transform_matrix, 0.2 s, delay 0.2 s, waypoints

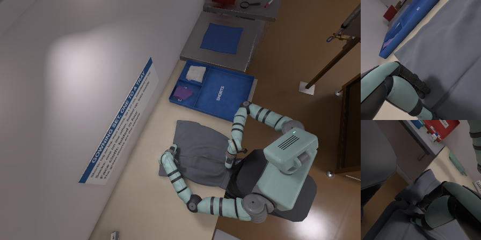R 284 82 14, 0 0 -100, -23 97 0, 0, tips 12 27 105, 18 40 105, 3 40 106. L 633 194 13, 1 -1 -100, -36 93 -1, 37, tips 12 9 104, 18 -41 105, 3 -41 105. Base. Camera 355 331 1213, 29 -27 -92, -82 -57 -10
right matrix: -0.974 -0.228 0.000 0.284 -0.228 0.974 0.003 0.082 0.000 0.003 -1.000 0.014; gripper: 0.000; thumb: 0.012 0.027 0.105; index: 0.018 0.040 0.105; middle: 0.003 0.040 0.106
left matrix: -0.932 -0.363 0.006 0.633 -0.363 0.932 -0.010 0.194 -0.002 -0.012 -1.000 0.013; gripper: 0.037; thumb: 0.012 0.009 0.104; index: 0.018 -0.041 0.105; middle: 0.003 -0.041 0.105
base: 0.000 0.000 0.000

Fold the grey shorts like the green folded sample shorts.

right matrix: -0.973 -0.229 -0.001 0.284 -0.229 0.973 0.006 0.082 -0.001 0.006 -1.000 0.011; thumb: 0.019 0.070 0.079; index: 0.014 0.013 0.087; middle: 0.005 0.024 0.096
left matrix: -0.934 -0.358 0.001 0.634 -0.358 0.934 -0.004 0.196 0.001 -0.004 -1.000 0.009; gripper: 0.000; thumb: 0.014 -0.039 0.101; index: 0.014 -0.017 0.091; middle: 0.004 -0.029 0.098
